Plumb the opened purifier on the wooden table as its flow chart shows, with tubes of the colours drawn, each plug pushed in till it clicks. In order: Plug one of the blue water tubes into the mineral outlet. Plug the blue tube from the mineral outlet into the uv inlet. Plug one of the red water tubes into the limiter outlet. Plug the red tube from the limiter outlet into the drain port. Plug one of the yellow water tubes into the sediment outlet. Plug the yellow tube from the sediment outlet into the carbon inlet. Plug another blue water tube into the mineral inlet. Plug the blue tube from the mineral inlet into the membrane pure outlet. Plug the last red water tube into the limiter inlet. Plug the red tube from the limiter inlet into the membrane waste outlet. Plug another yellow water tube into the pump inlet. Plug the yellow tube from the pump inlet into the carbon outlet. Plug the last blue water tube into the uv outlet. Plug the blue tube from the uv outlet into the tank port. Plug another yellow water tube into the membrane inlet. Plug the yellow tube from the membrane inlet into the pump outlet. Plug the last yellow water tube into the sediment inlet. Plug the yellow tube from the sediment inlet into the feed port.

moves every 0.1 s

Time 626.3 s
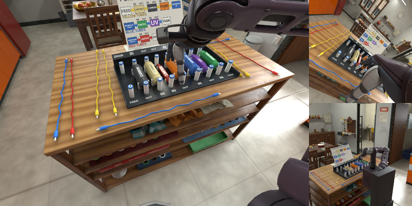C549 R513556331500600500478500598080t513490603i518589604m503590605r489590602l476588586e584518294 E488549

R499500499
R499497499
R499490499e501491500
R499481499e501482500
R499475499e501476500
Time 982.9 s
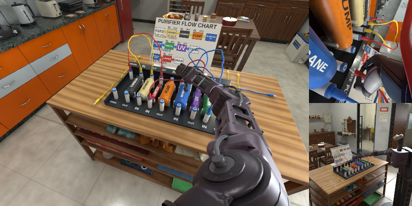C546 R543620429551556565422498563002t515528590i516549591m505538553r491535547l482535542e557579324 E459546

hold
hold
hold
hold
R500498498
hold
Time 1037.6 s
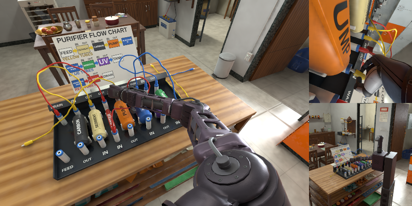C546 R447624394486544589401490489003t514527590i516548591m505538553r491536547l481535542e532591325 E459546

R500501494499501498500
R500501494499501498500
R500500494499500499500
R500500495499500499500
R500500496
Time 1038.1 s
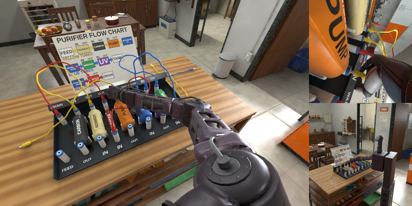C546 R447624391488546588401492490003t513527590i516548591m505538553r491536547l481535542e533590325 E459546

hold
hold
hold
Rt504521487i504481487
hold
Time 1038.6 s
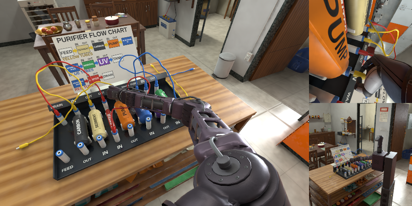C546 R447624391488546588401493490003t513527590i516548591m505538553r491536547l481535542e533590325 E459546

hold
hold
R501502497
R501504497
R501506497
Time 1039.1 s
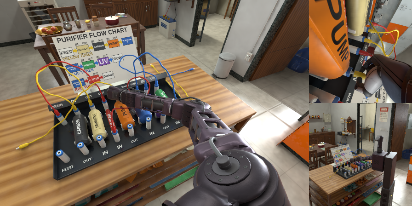C546 R447625391488546588401493490003t513528590i515548592m505538553r491536547l481535542e533591325 E459546

R502508498499500500500
R502508499
R502509499
R502509500
R502510500
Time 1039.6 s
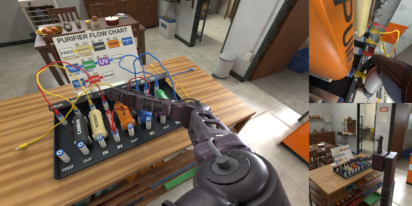C546 R447626392487546588401492490002t512528590i515548592m505538553r491536547l481535542e533592325 E459546

R502510500
R502509500
R502507499
hold
R501507499
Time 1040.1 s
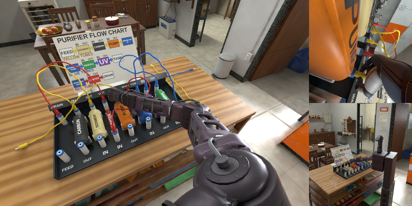C546 R448627392487546588401492490002t511528590i515548592m505538553r491536547l481535542e533592325 E459546

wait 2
R501504499
R500501499
R500499499
R500497499t505520488
Rt504514493i503486491m500499502r500500501l501499502
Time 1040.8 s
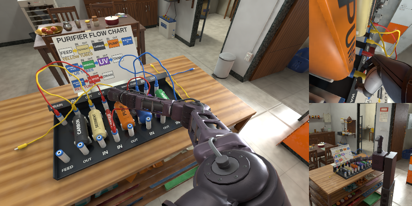C546 R448627391488547588401492490002t513528590i515548592m505538553r491536547l481535542e533592325 E459546

Rt502503499i500500498m500498506r500499503
Rt501493501i499510500m500499506r501498507l501497505
Rt501491501i499512500m500499507r500499504l501498506
R499499498t501491501i499511500m500500504l500499506
Rt500496499i499505500m500500503r500500502l500500504
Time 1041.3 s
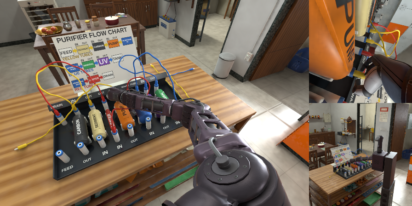C546 R448626391488547588401492490015t514520592i514559592m505536561r491535553l482532549e533591325 E459546

Ri499500500l500500503
Ri500499500m500501502l500500502
Rt500501500i500499500r500500501
Rr500499501
R500498497l500500499
R500495493
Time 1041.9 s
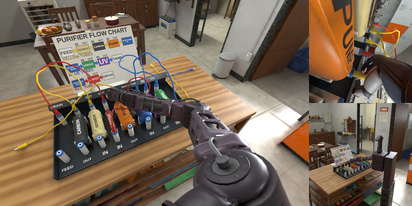C546 R447626391488547588401492490016t514520591i514560591m505537563r492534555l482532552e533592325 E459546

R501490486
R502485481
R502479480m500499499
R501474482
R501467487e510482508
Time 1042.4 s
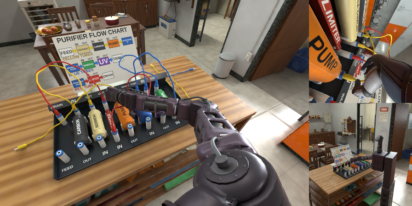C546 R448618382488547588401492490016t514520591i514560591m505537562r492534555l482532551e539589325 E459546

R501463492e508478510
R500459494
R500457494
R500455494
R500455494
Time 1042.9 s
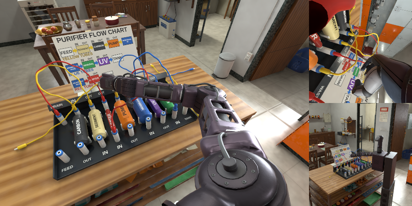C546 R449596379488547588401492490015t514520591i514560591m505536562r492534555l482532551e542578330 E459546

R500456494
R500459495
R500469496
R500479497
R500490498
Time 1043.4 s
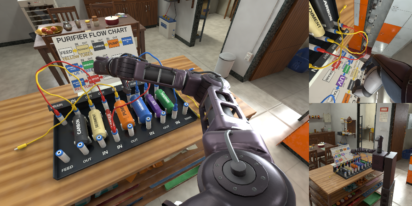C546 R449578377488547588401493490015t514520591i514560591m505536562r492534555l482532551e542570332 E459546

R499496498
hold
hold
hold
R502495496
R504489491
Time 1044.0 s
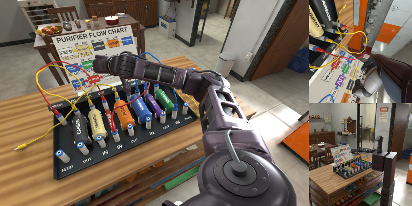C546 R449577377488547588401493490015t514520591i514560591m505536562r492534555l482532551e542569332 E459546

R507479484
R509472478
R511469475
R511470475
R508477481
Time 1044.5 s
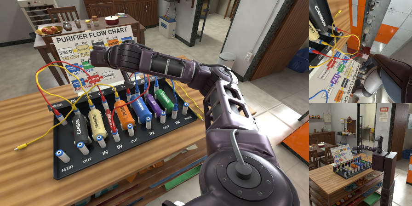C546 R454564367488547588401492490015t514520591i514560591m505536562r492534555l482532551e545564333 E459546

R505485488
R502492494
hold
hold
hold
B500502500
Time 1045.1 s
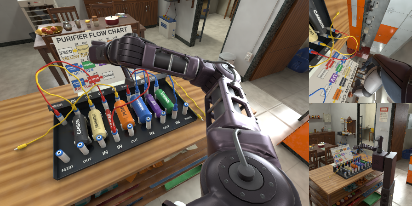C546 R455560364488547588401492490015t514520591i514560591m505536562r492534555l482532551e546562333 E459546

B502507498
B503514496
B505523494
B507531492
B509538490
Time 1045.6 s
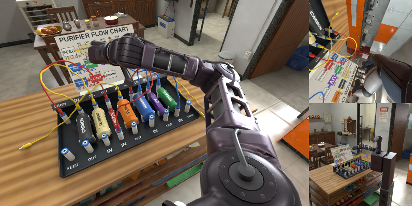C546 R455560363488547588401492490015t514520591i514560591m505536562r492534555l482532551e544562332 E459546

B510544489
B512551487
B514557486
B514560485
B515564484
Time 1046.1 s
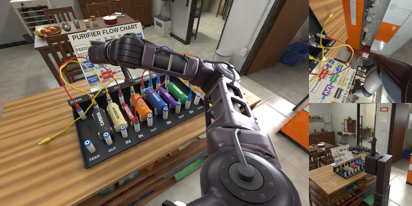C546 R455560364488547588401492490015t514520591i514560591m505536562r492534555l482532551e545562333 E459546

B516567482
B517570482
B517572482
B517572482
B517571482
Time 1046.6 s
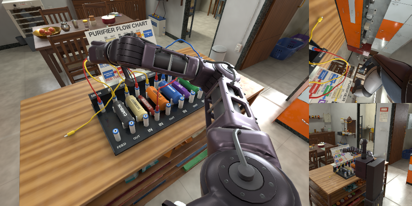C546 R455560364488547588401493490015t514520591i514560591m505536562r492534555l482532551e546562333 E459546

B517571481
B516568482
B515565483
B514561485
B513555486
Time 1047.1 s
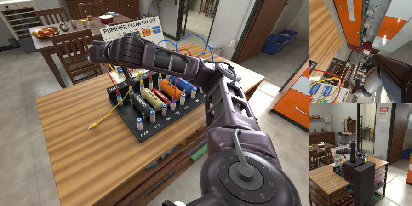C546 R456560364488547588401493490015t514520591i514560591m505536562r492534555l482532551e547562333 E459546

B512551487
B511544489
B509537491
B507530492
B505523494
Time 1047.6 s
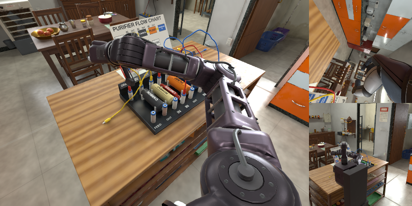C546 R456560364488547588401493490015t514520591i514560591m505536562r492534555l482532551e547562333 E459546

B503515496
B501507498
hold
hold
hold
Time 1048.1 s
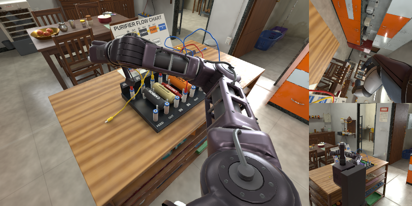C546 R456560364488547588401492490015t514520591i514560591m505536562r492534555l482532551e546562333 E459546

hold
hold
hold
hold
R499499499498500501500
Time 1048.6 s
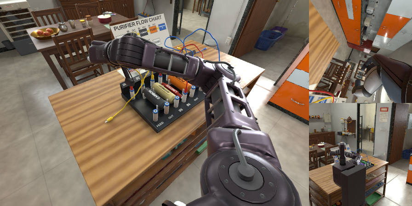C546 R455560364488547588401492490015t514520591i514560591m505536562r492534555l482532551e546562333 E459546

R497499499496500502500i500499500
R495499500492501504500
R494499501489502505500
R493499502486502506500
R492499502484502507500
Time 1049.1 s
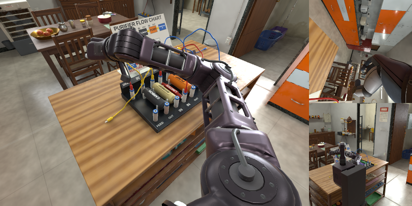C546 R453560365486559579401484494015t514520591i514559591m505536562r492534555l482532551e543562333 E459546

R492499502482502507500
R492499501482503507500
R493499501482504507500
R493499502483504506500
R494499502483504505500
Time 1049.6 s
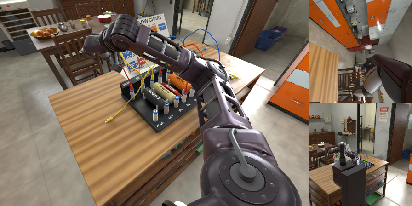C546 R449561366481580558404472507015t514520591i514559591m505536562r492534555l482532551e538562334 E459546

R494499501482504505500
R495499502482505505500
R495500502482506505500
R496500502482506504500
R496500502483506503500
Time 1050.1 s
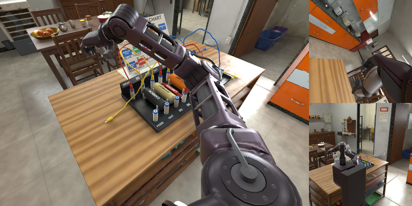C546 R447561366478593531408470526015t514520591i514559591m505536562r492534555l482532551e533561335 E459546

R497502502483507502500e497492501
R497505503483507502500
R498510504483508502500
R498516504483508502500
R499524504483508501500
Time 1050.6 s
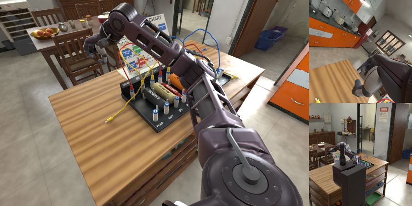C546 R445566368477597503414478546015t514520591i514559591m505536562r492534555l482532551e530561335 E459546

R499530504483509501500e500509499
R500537504483509500500
R500544505484509500500
R500550505487508499500
R500553504489507499500
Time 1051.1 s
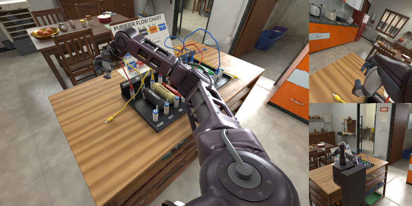C546 R445587370475594479423494563015t514520591i514559591m505536562r492534555l482532551e530568334 E459546

R501555502491506499500
R501556501494504500500
R500555501497503500500
R500553500498502500500
R500549499
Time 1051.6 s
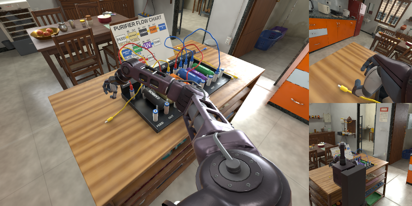C546 R445616371474592470427502569015t514520591i514559591m505536562r492534555l482532551e528581330 E459546

R500543498
R500536498
R500532499
R500527499
R500522499
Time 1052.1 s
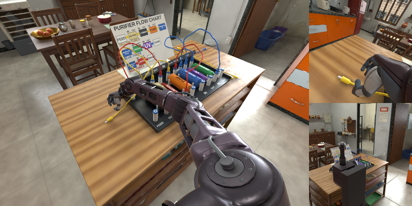C546 R445635371474592470427502569015t514520591i514559591m505536562r492534555l482532551e525588327 E459546

R500516498
R500509498
R500503499
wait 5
R500499498
hold
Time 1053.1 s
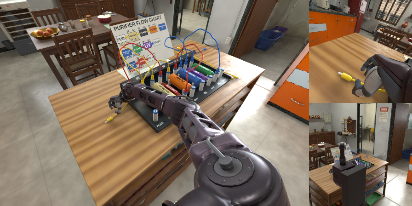C546 R445640371474592470427502569015t514520591i514559591m505536562r492534555l482532551e524590326 E459546

hold
hold
R497504495499500501500
R494510491497500502500
R490516488496500504500
R489518487495500505500
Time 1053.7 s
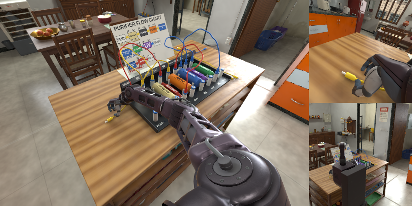C546 R443644368471590467427502569015t514520591i514559591m505536562r492534555l482532551e522593324 E459546

R490517488496500504500
R493515490
R495510494
R497507496
R499503498500500500500
